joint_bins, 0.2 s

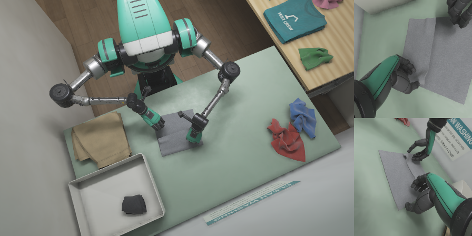R joints 121 62 -105 139 65 -53 49, 436 -70 52, 4 4 -100, 78 62 6, 48, tips 15 15 124, 21 78 125, 4 78 125, -13 79 121, -28 81 109. L joints 95 36 -72 90 80 -89 7, 557 110 41, -29 30 -91, -64 65 42, 29, tips 15 -25 124, 21 -69 126, 4 -69 126, -13 -68 122, -28 -70 109. Torso joints 135. Base. Camera 791 -33 1206, -28 6 -96, 29 96 -2

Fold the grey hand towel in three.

128 128 128 128 128 128 128 128 128 128 128 128 128 128 128 128 128 128 128 128 128 128 128 126 133 130 134 127 133 129 81 128 127 128 128 128 128 128 128 128 128 128 128 128 128 128 128 128 128 128
